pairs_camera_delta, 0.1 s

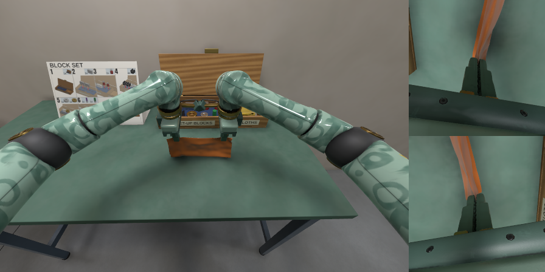R 71 4 541, -1 61 79, -1 -79 61, 2. L -102 5 542, -1 63 78, 0 78 -63, 2. Base. Head 0 43. Camera 1342, 0 -73 -68

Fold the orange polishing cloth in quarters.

R: position x=+0 y=+17 z=-3 rotation rx=+3.5 ry=+0.4 rz=+0.3 | L: position x=+0 y=+17 z=-4 rotation rx=+3.5 ry=+0.0 rz=+0.0 grip=+1 | base forward=+0 left=+0 turn_left=+0.0 | head pan=+0.1 tilt=+0.0
